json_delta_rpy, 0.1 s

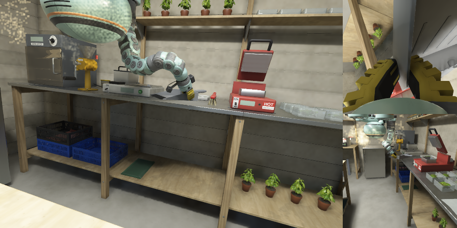R 266 -405 925, 63 -23 -74, 62 73 30, 3. Camera -649 -575 1008, 94 27 -20, 29 -95 8

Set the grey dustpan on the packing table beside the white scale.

{"arm": {"position": {"x": 23.2, "y": -0.4, "z": 1.5}, "rotation": {"roll": -0.1, "pitch": 0.0, "yaw": 3.1}, "grip": 0.01}}
